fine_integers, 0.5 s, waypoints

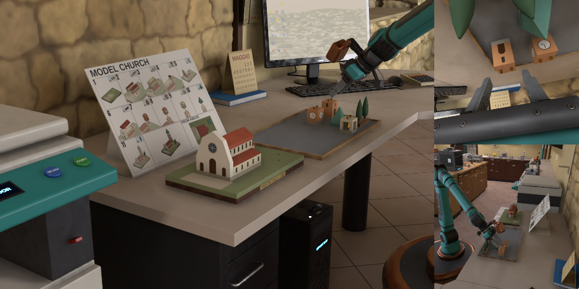R 372 -514 104, 56 -37 -74, 55 83 0, 54. Camera 693 1395 535, 4 -95 -31, -100 -4 -1
37188,-51443,10356,7048,23231,-2654,5435

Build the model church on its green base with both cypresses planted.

39136,-52752,6091,7058,23232,-2662,5435
